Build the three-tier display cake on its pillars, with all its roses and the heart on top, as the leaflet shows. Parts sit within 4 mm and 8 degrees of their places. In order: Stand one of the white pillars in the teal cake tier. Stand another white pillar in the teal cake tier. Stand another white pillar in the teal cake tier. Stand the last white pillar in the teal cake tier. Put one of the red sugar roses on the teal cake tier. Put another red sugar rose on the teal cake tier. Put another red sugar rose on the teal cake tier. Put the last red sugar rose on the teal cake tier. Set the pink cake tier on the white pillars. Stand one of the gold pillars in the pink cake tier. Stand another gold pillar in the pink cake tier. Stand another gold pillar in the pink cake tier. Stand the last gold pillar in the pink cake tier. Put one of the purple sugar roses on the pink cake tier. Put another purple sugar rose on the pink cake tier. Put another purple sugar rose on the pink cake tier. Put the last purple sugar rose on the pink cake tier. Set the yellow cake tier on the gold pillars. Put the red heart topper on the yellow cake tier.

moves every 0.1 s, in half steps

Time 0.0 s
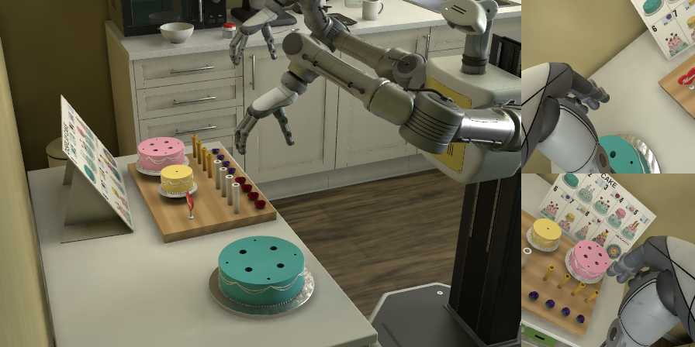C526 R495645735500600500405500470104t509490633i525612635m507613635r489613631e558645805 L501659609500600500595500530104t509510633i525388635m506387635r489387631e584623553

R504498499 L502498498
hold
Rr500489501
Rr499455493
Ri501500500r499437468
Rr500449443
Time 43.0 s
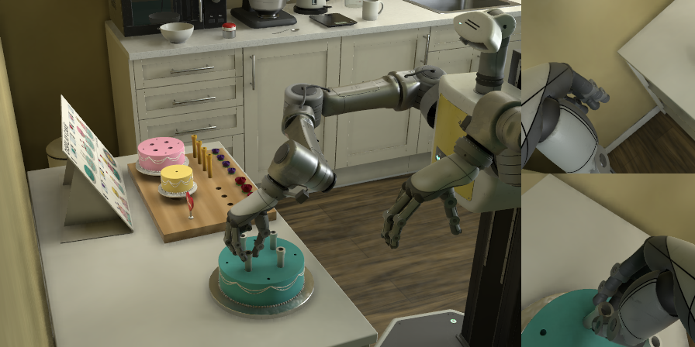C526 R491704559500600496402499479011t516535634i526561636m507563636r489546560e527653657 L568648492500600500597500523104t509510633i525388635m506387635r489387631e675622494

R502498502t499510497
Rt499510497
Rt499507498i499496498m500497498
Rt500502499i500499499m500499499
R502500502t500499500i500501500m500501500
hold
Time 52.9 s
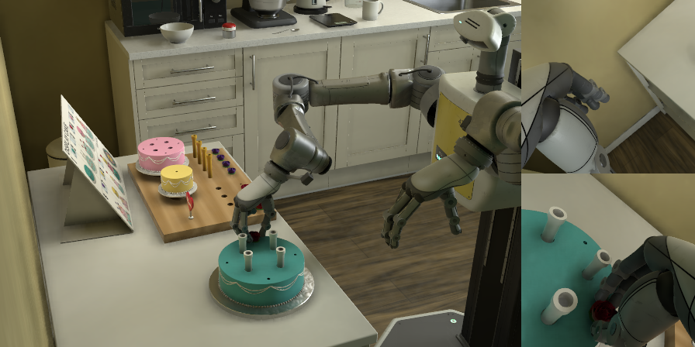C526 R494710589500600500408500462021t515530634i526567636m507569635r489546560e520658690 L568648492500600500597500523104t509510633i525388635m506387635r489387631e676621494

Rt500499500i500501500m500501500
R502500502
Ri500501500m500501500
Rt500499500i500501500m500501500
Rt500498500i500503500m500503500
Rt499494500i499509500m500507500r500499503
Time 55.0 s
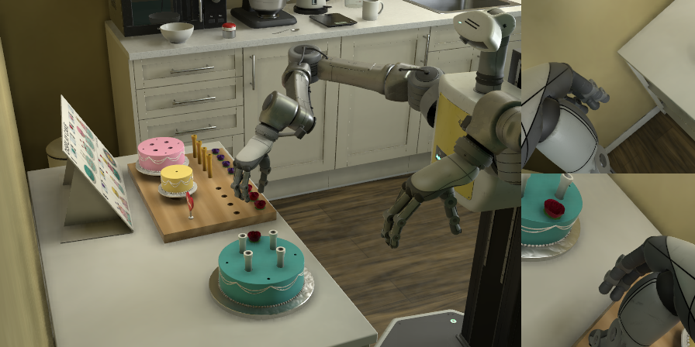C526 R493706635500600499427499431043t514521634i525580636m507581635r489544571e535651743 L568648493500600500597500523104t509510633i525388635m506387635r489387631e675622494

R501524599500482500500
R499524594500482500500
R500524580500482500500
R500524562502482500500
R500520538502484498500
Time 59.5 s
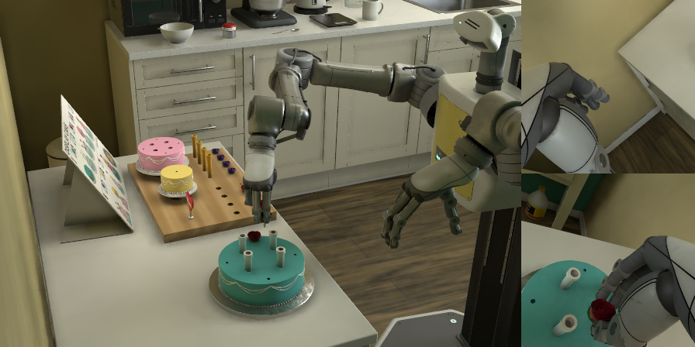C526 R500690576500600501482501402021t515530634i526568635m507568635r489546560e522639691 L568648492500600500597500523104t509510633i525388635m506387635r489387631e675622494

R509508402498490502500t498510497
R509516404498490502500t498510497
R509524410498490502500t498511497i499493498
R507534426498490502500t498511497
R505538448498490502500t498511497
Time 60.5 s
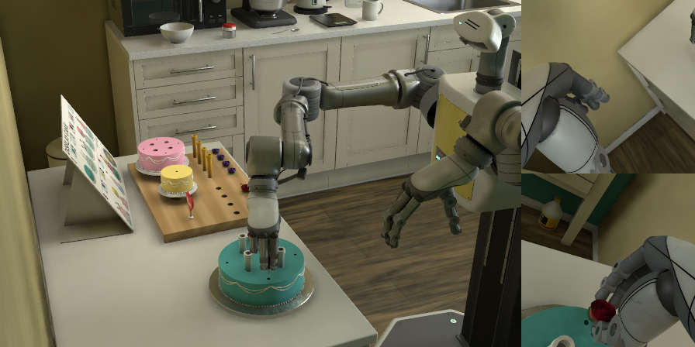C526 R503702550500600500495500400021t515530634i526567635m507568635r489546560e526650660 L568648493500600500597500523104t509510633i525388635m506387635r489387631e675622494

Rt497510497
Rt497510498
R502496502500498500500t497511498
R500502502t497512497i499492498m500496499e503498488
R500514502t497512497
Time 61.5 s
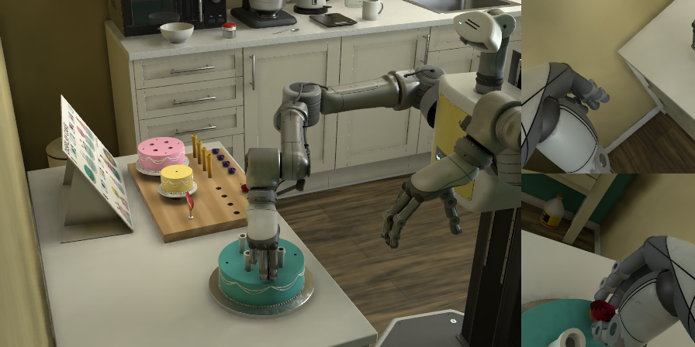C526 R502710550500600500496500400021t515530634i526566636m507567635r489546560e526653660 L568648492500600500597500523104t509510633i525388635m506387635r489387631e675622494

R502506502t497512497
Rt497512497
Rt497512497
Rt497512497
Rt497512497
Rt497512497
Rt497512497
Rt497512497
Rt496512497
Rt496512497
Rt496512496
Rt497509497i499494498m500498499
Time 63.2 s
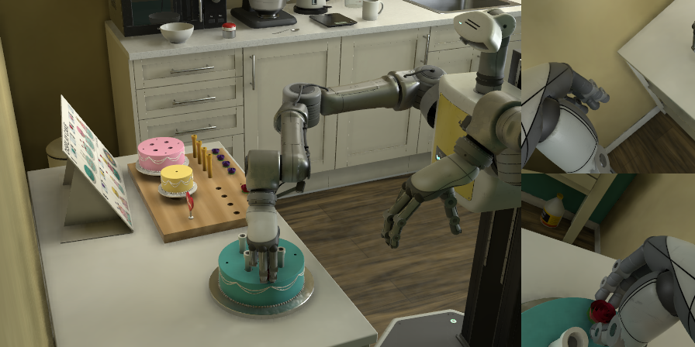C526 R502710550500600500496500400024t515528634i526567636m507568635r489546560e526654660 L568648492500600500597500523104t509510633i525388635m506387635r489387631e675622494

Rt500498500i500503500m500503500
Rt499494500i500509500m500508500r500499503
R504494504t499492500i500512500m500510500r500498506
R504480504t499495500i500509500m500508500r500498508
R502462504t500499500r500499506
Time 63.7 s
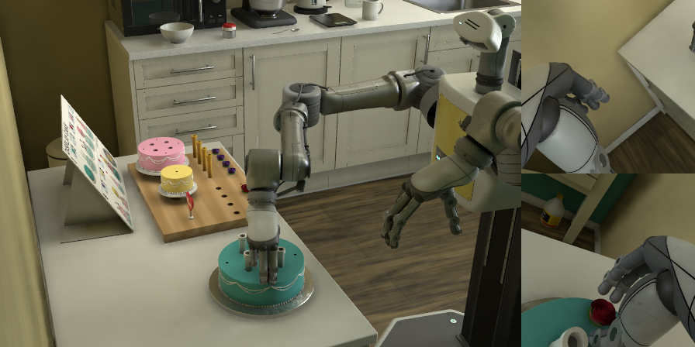C526 R502709550500600500496500400043t514520634i526580636m507579635r489544566e526653660 L568648492500600500597500523104t509510633i525388635m506387635r489387631e675622494

R501448510r500499505
R500442522
R495448554e487468547
R492460586500500498500e481474577
R488478605e481486595
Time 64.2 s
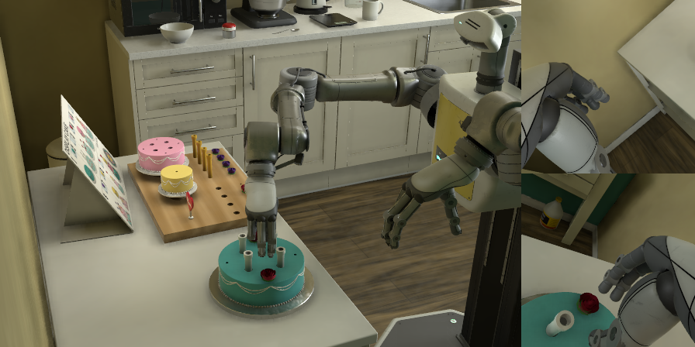C526 R501697558499600500496500400043t514521634i526581636m507580635r489543571e523645671 L568649492500600500597500523104t509510633i525388635m506387635r489387631e675622494

R488494609
R490502610
R490506610
R490510610e503504597
R490514610e507502591
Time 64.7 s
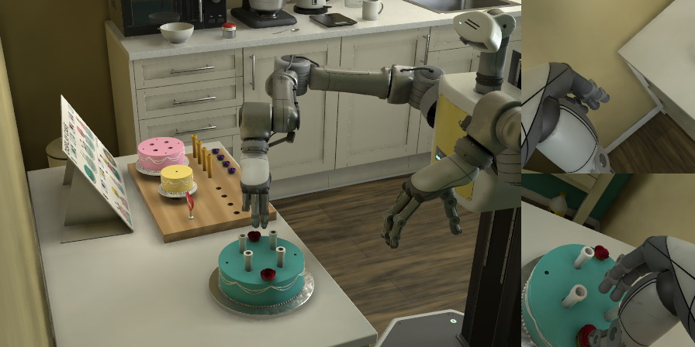C526 R498696586500600499496499400043t514521634i526581636m507580635r489543571e521645700 L568648492500600500597500523104t509510633i525388635m506387635r489387631e675622494

R490514609
R490514610
R490514610
R490516610
R488516609e530502581
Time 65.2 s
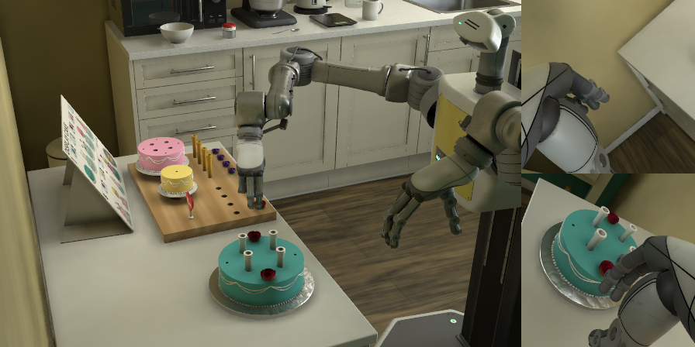C526 R494700618500600499496499400043t514521634i526581636m507580635r489543571e527647726 L568648493500600500597500523104t509510633i525388635m506387635r489387631e675622494

R488514607e533496575
R490514608
R490514608
R490516608
R488518607
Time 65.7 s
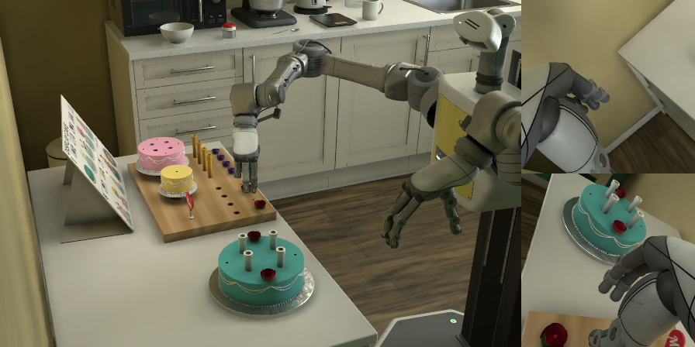C526 R491704647500600499496499400043t514521634i526581636m507580635r489543571e537648746 L568648493500600500597500523104t509510633i525388635m506387635r489387631e675622494

R488522605e541498554
R490524602
R492528588
R493532572
R496530546
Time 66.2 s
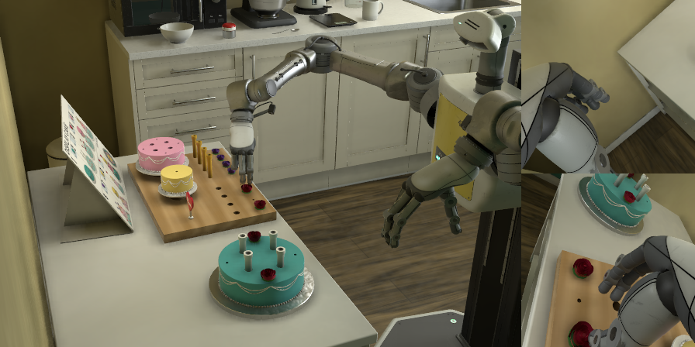C526 R488712672500600499496499400043t514521634i526581636m507580635r489543571e547649759 L568648493500600500597500523104t509510633i525388635m506387635r489387631e675622494

R500524524
R501514508
hold
hold
hold
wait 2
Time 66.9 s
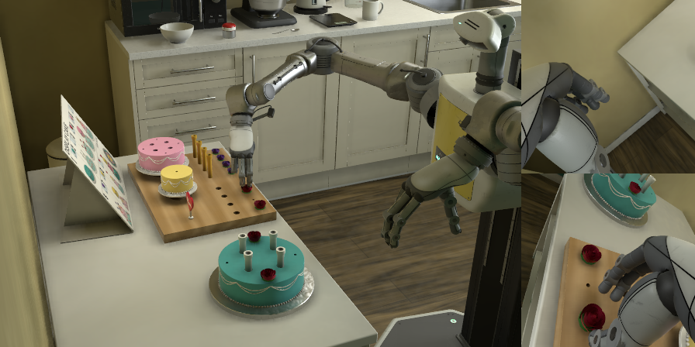C526 R488716675500600500496500400043t514521634i526581636m507580635r489543571e548650760 L568648493500600500597500523104t509510633i525388635m506387635r489387631e675622494

hold
R500498500
hold
R502500500
hold
Rt500502500i500497500m500499500
R502512500t501505500i500494500m500495500
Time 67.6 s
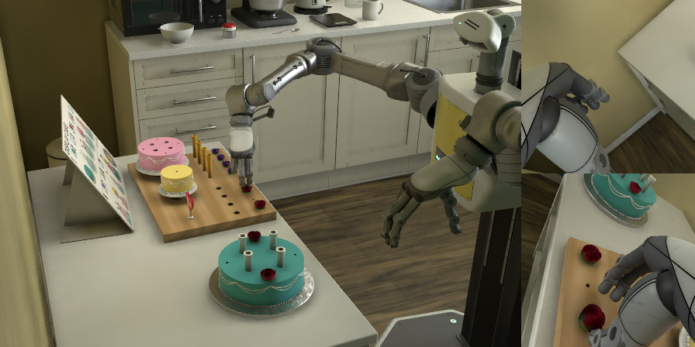C526 R488716675500600500496500400041t514522634i526579636m507579635r489543571e548650760 L568648493500600500597500523104t509510633i525388635m506387635r489387631e675622494

R504528500t501505500i500494500
R504532500t501505500i500494500m500495500
R502524502500502502500t501504500i500494500m500495500
R502512502t501504500i500494500m500495500
R502504500t500499500i499499500m500495500
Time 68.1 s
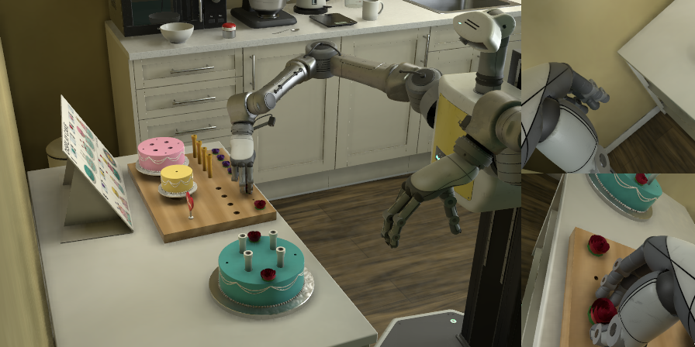C526 R488722675500600500495500400028t515527635i526571636m507572635r489543571e548653760 L568648493500600500597500523104t509510633i525388635m506387635r489387631e675622494

Rt500504499i499497499m500499500
Rt501510498i499496499m500498499r500501498
Rt501515497i499494498m500497498r500500497
Rt501514497i499493498m500496498r500500497
Rt501513497i499492498m500494498r500500497
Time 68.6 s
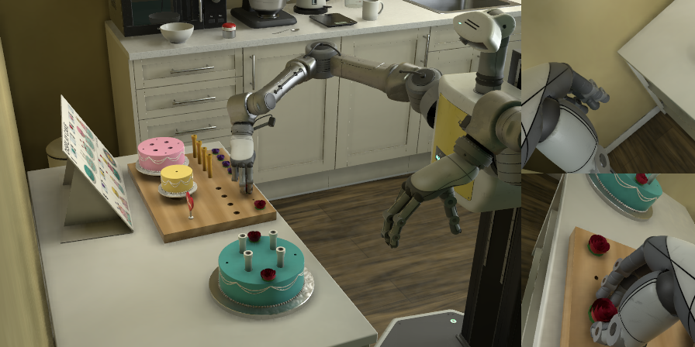C526 R488723675500600500495500400025t515529634i526570635m507571635r489543568e548654760 L568648493500600500597500523104t509510633i525388635m506387635r489387631e675622494

R502496502t501513497r500500497
R502484502t500512497r500500497
R502470500t500512497r500501497
R502460498t500512497r500501497
R501456494t500511497r500501497e495478493
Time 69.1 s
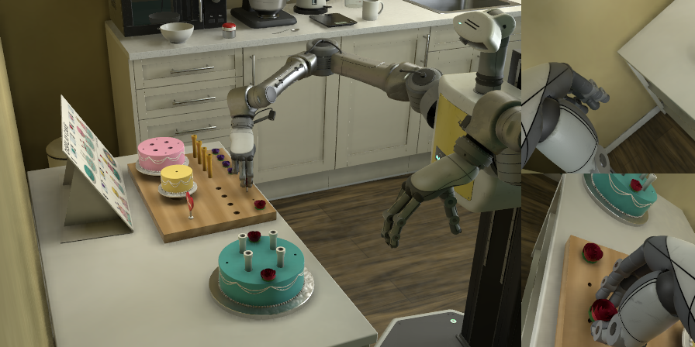C526 R488716674500600500495500400022t515531634i526568635m507570635r489545563e548651760 L568648493500600500597500523104t509510633i525388635m506387635r489387631e675622494

R497452470t500511497
R496452441t500511497r500501498
R494458417t500510497
R493464403t499510497r500502499
R494470397t499510497e448498431
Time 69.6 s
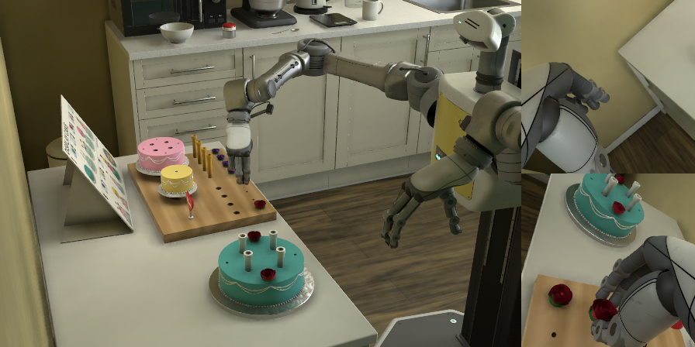C526 R486705654500600500495500400022t515531633i526568635m507570635r489546560e540648750 L568648493500600500597500523104t509510633i525388635m506387635r489387631e675622494

R494474395t499510498e451492425
R492476395t499510498
R492478395t499510498
R492480397t499512497i499493498m499495498
R492480397t499512497e464498410
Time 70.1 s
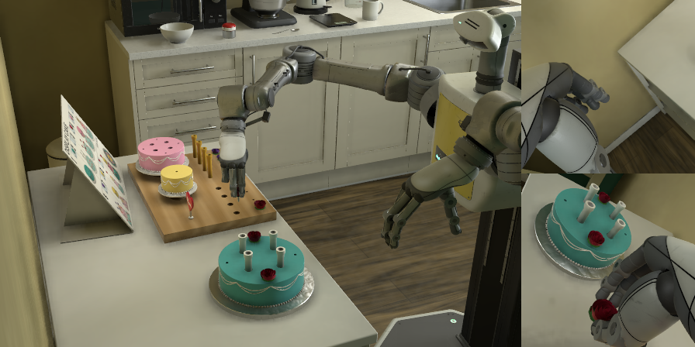C526 R484700625500600501495501400021t515531634i526568635m507569634r489547560e528647728 L568648492500600500597500523104t509510633i525388635m506387635r489387631e675622494

R494480397t499511497e469496407
R494480397t499511497e475494405
R492480397t499511497e479492400
R492482397t498511497
R492484395t498511497
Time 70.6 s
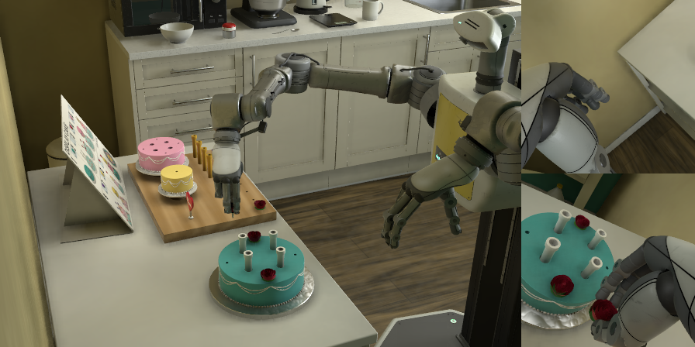C526 R481695599500600501495501400021t515531634i526568635m506569634r489547560e521645702 L568648492500600500597500523104t509510633i525388635m506387635r489387631e675622494

R492488395t498511497
R492494395t498511497
R492504399498500502500t498511497e511508383
R492520415t498511497e516512395
R494530435t498511497m500495499
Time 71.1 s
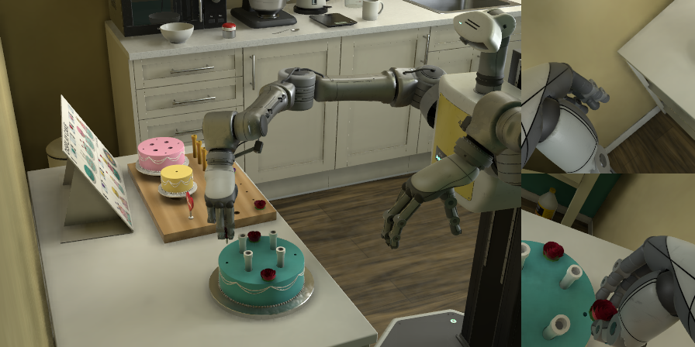C526 R479696571501600501495501400021t515531634i526568635m506569634r489547560e523647672 L568649492500600500597500523104t509510633i525388635m506387635r489387631e675622494

R497532464t497511497
R499526488t497511497
R500516500t497511497
Rt497511497i500494499
Rt497511497
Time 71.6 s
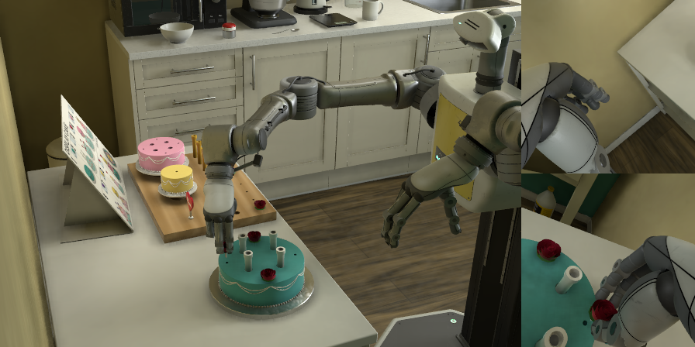C526 R478702566500600500495500400021t515531634i526568635m506569635r489547560e524650665 L568648493500600500597500523104t509510633i525388635m506387635r489387631e675622494

Rt497511497
Rt497511497m500495498
Rt496511497
R501498506t496511497
R503496506t496511497
Rt496511497
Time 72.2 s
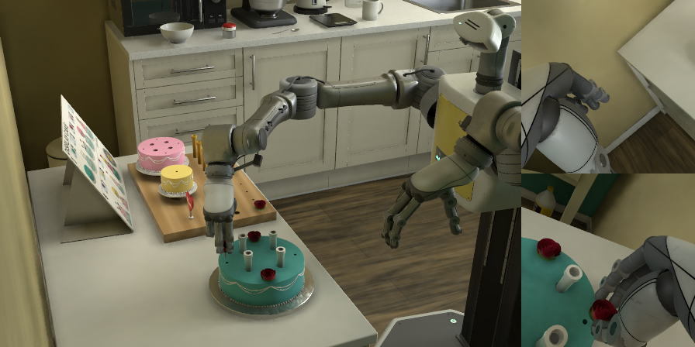C526 R478702566500600500495500400021t515531634i527567636m507569635r489547560e524650666 L568648492500600500597500523104t509510633i525388635m506387635r489387631e675622494

Rt496511497
R502498502t496511497
Rt496511497
R504504502t496511497
R506516501t496511497
R506524501t496511497
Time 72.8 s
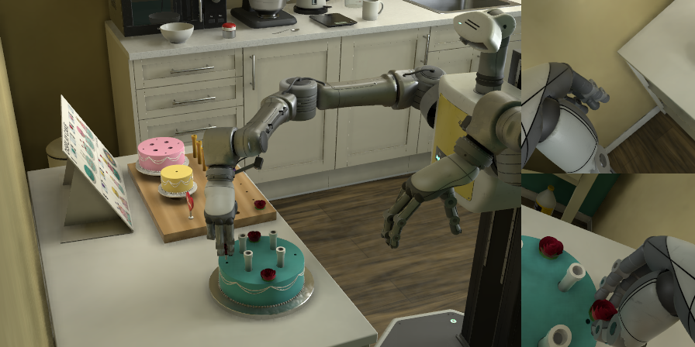C526 R479704566500600500495500400021t515531634i527567636m507569635r489547560e524651666 L568648493500600500597500523104t509510633i525388635m506387635r489387631e675622494

R504524502t496511497
R502524504t496511497
R502524504t496511497
R502516504t495511497
Rt495511497
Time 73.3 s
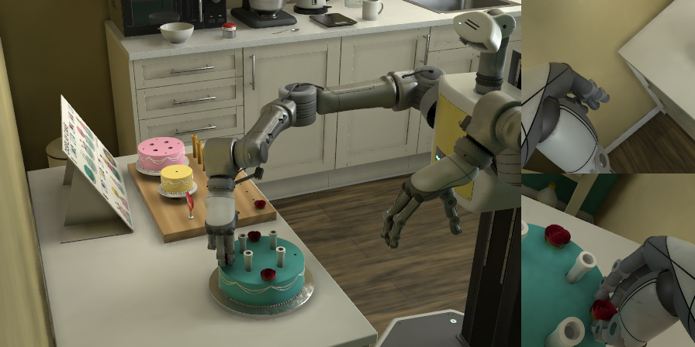C526 R479710566500600500495500400021t515531634i527567636m507569635r489547560e524655666 L568648492500600500597500523104t509510633i525388635m506387635r489387631e675622494

Rt495511497
R502498502t495511497
Rt495511497
Rt497506499i499497499m500497499
R502500502t500501500i500501500m500500501
R502502504t500499500m500501500
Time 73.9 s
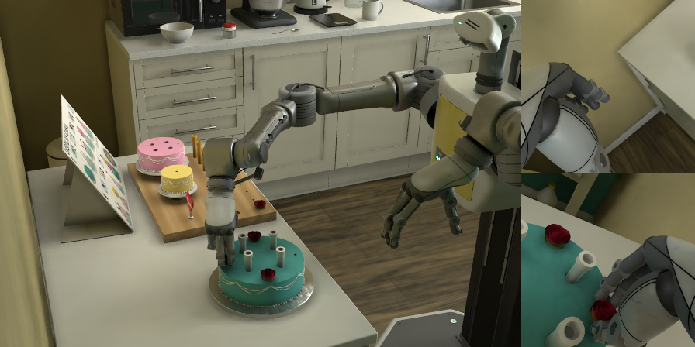C526 R479710566500600500495500400022t515530634i526567636m507569635r489547560e524656666 L568648492500600500597500523104t509510633i525388635m506387635r489387631e675622494

Ri500501500
Rt500499500i500501500m500501500
R504498502i500501500m500501500
Rt499496500i500505500m500505500
Rt499491499i499510499m500510499r500498505
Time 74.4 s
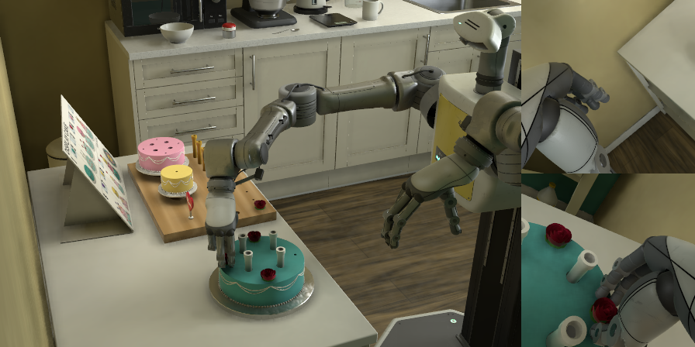C526 R479711566500600500495500400028t515528634i527571636m507572635r489547560e524656666 L568648492500600500597500523104t509510633i525388635m506387635r489387631e675622494

R502488502t499492500i499510500m500508500
R502472502t499496500i499506500r500499506
R501456506t500500501r500499506e500474496 Le496500498
R505444515t500501500r500499505e497466506
R511442537500498500500r500499504e491470533
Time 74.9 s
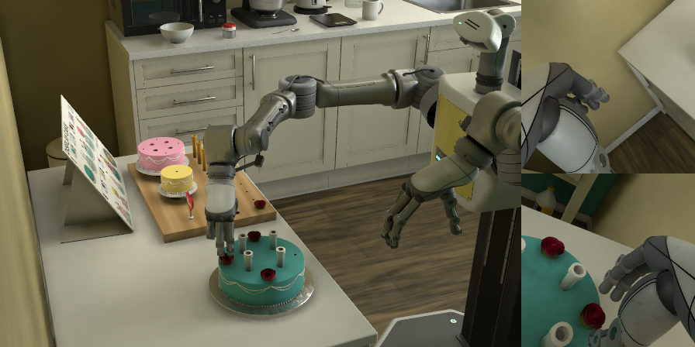C526 R479703567500600500495500400043t514521634i525580636m507580635r489544569e524650668 L568648492500600500597500523104t509510633i525388635m506387635r489387631e675622494

R517452570e485476575
R521468594e484482601
R522484605e492488610
R524496607e498496608
R524506607e504498605
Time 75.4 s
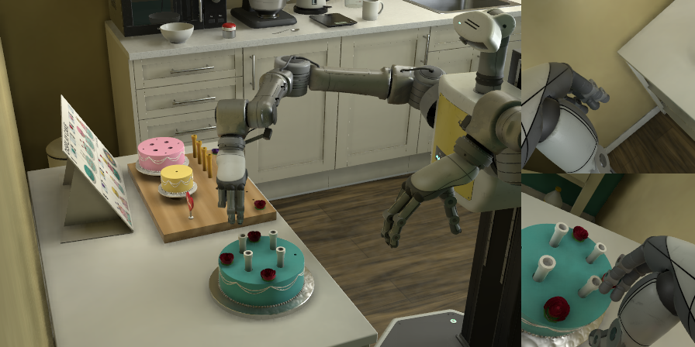C526 R485696593499600499496499400043t514521634i525580636m507580635r489544571e521645695 L568648493500600500597500523104t509510633i525388635m506387635r489387631e675622494

R524508607
R524512607
R524514607
R524516607
R524518605e532502589
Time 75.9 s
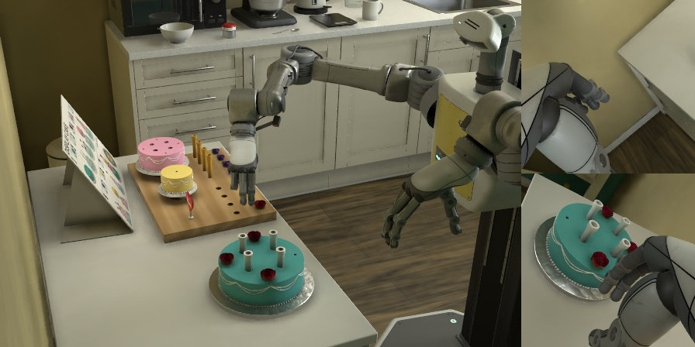C526 R491699621499600499496499400043t514521634i525580636m507580635r489544571e526646724 L568648493500600500597500523104t509510633i525388635m506387635r489387631e675622494

R524522605e536500586
R524528603
R523534601
R520542588
R516548568
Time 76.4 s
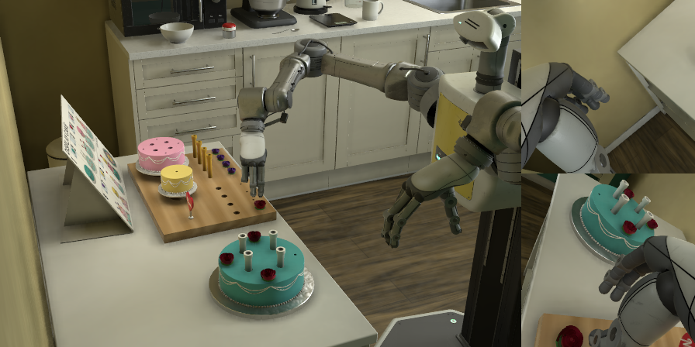C526 R496707645499600499496499400043t514521634i525580636m507580635r489544571e537648747 L568648493500600500597500523104t509510633i525388635m506387635r489387631e675622494

R510546545
R506536525
R503522508
R502508502
hold
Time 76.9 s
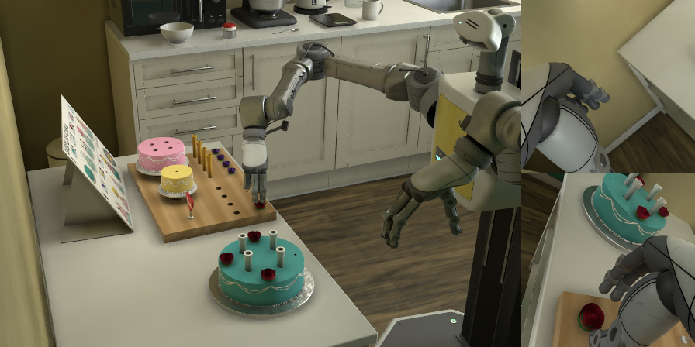C526 R497716651500600500496500400043t514521634i525580636m507580635r489544571e540651751 L568648493500600500597500523104t509510633i525388635m506387635r489387631e675622494

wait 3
R502500500
hold
hold
R500498500
hold
R502500500t500501500i500498500m500498500
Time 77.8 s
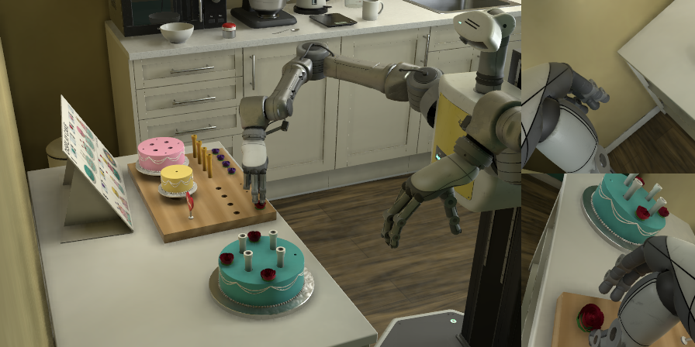C526 R497716651500600500496500400043t514521634i525580636m507580635r489544571e540651750 L568648493500600500597500523104t509510633i525388635m506387635r489387631e675622494

R504512502t501505500i500495500m500495500
R504526502i500495500m500495500e496508496
R502530502t501504500i500495500m500495500
R502524502t501504500i500494500m500495500
R502512502i500494500m500495500
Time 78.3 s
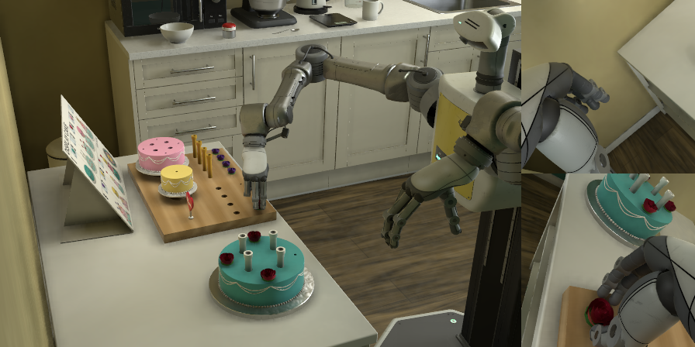C526 R497722650500600500496500400030t515526634i525573636m507573635r489544571e540654750 L568648493500600500597500523104t509510633i525388635m506387635r489387631e675622494

Rt500499500i500494500m500495500
R502500502i500500499m500495500
Rt500505499i500498499m500499499
R502500502t501511498i499496499m500499499r500500498
Rt501512498i499494499m500498499r500500497
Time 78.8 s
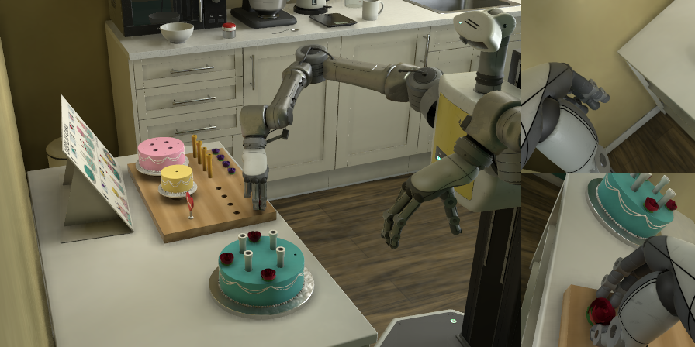C526 R497722650500600500496500400028t515526634i526571635m507570635r489544571e540654750 L568648492500600500597500523104t509510633i525388635m506387635r489387631e675622494

Rt501509498m500497499r500500497
R502496502t500508499r500500497
R502486502t500508499r500500497
R502472502t500508499m500497499r500500497
R502462500t500509498i499493499m500495499r500500497
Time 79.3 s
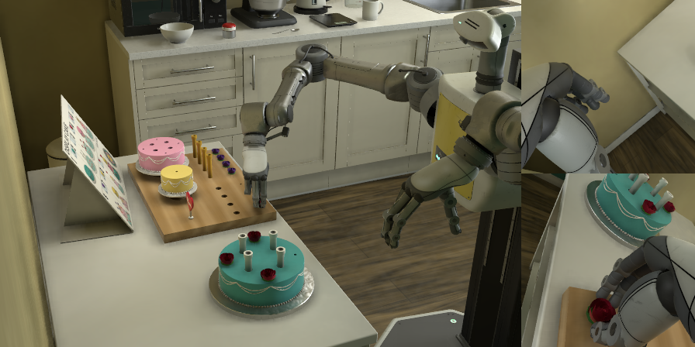C526 R498719651500600500496500400024t515529634i525570635m507569635r489544566e540653750 L568648493500600500597500523104t509510633i525388635m506387635r489387631e675622494

R502458496t500510498r500501497
R506450482t500510498r500501497
R511442465500498500500t500510498r500501497
R518446439500496498500t500510498r500501498e474476459
R524454420t500509498i500494498
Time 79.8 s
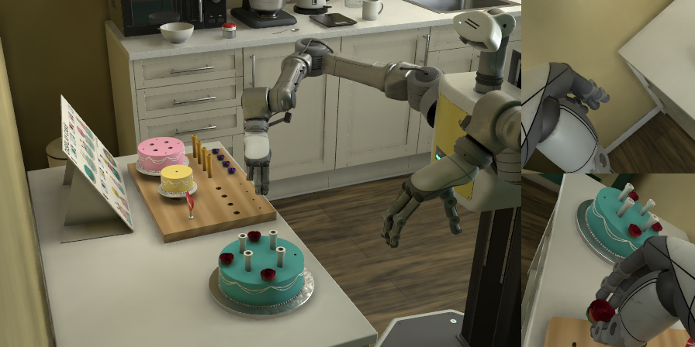C526 R500706643500600500497500400023t515529634i525568636m507568635r489545561e537647746 L568648493500600500597500523104t509510633i525388635m506387635r489387631e675622494

R527464408500498500500t500509498r500501499
R527472406500496502500t500509497
R527478406t500510497
R527482404498498500500t500510497e466494418
R529486404498498500500t500511497i499494498
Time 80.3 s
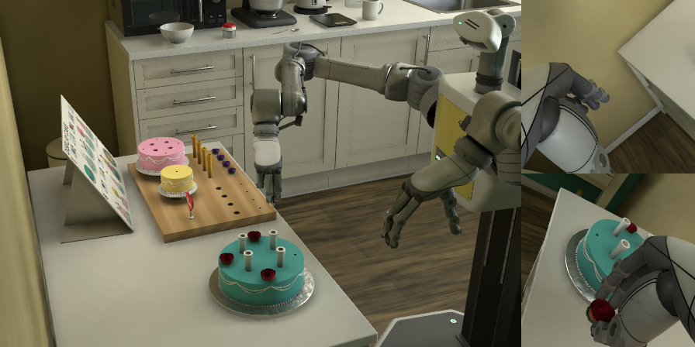C526 R506699617500600501500501400022t515530634i526568636m507568635r489546560e527644726 L568648493500600500597500523104t509510633i525388635m506387635r489387631e675622494

R529488404t500512497i499493498m499495498
R527488404498498502500t500512497
R527490404t500512497
R529496404498498500500t500511497e486498410
R527500406t500511497m500496498
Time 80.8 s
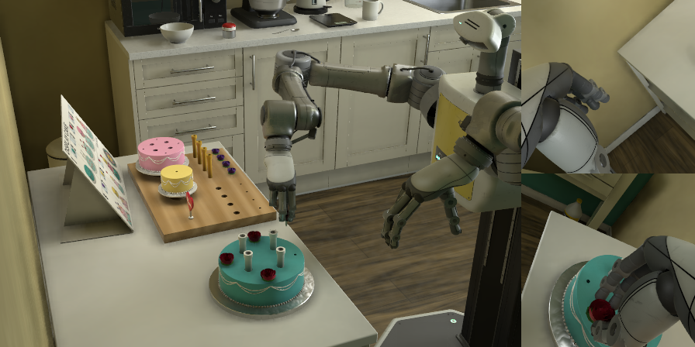C526 R514697589501600500502500400021t515530634i526568635m506567635r489546560e521644702 L568648492500600500597500523104t509510633i525388635m506387635r489387631e675622494

R524508418498496502500t500511497
R520514436498496502500t500511497i498493498
R514518461t500511498
R506518482t499511498
R502512496t499511498
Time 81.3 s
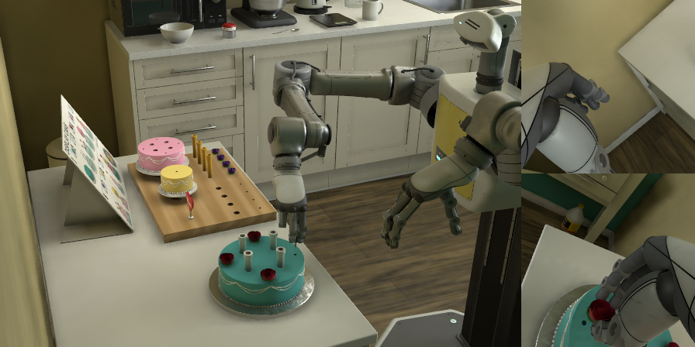C526 R518701574500600500504500400021t515531634i525568635m506567635r489546560e521647687 L568648492500600500597500523104t509510633i525388635m506387635r489387631e675622494

Rt499511497
Rt499511497
Rt499511497
R500500502500498500500t499511497
R500510502t499511497
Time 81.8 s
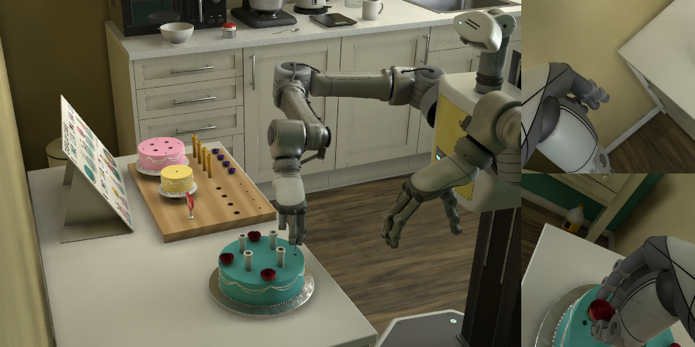C526 R518702574500600500504500400020t515531634i525568635m506567635r489546560e521647687 L568648492500600500597500523104t509510633i525388635m506387635r489387631e675622494

R500520504t499511497
R500524504t499511497
R502524502t498511497
R502524502t498510497
R502520502t498510497m500497499
